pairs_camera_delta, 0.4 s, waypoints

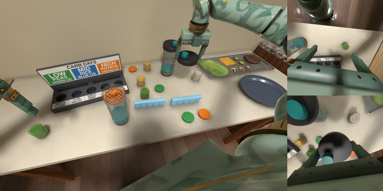R 213 -184 564, 1 62 78, 100 3 -3, 96. L -357 46 311, 0 63 78, -100 6 -5, 110. Base. Head -26 51. Camera 530, 0 -63 -78

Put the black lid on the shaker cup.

R: position x=-63 y=+4 z=-61 rotation rx=-0.7 ry=-20.5 rz=-25.5 grip=-10 | L: position x=+0 y=+0 z=+0 | base forward=+0 left=+0 turn_left=+0.0
